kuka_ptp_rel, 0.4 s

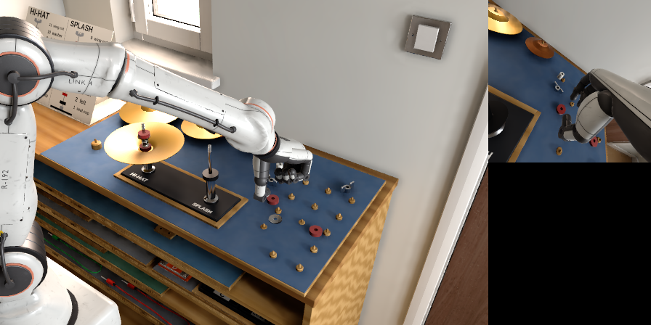R joints 31 9 114 30 33 -67, 594 -226 55, 2 -1 -100, 100 -4 2, 25, tips 24 34 155, 23 99 157, 9 62 105, -14 57 93, -30 56 84. Torso joints 365. Base. Camera -180 -644 752, 68 45 -58, 56 -83 2

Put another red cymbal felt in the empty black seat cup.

PTP_REL {A1 0.10, A2 2.60, A3 -0.11, A4 4.51, A5 -1.00, A6 -5.48}
GRIP(25.7)
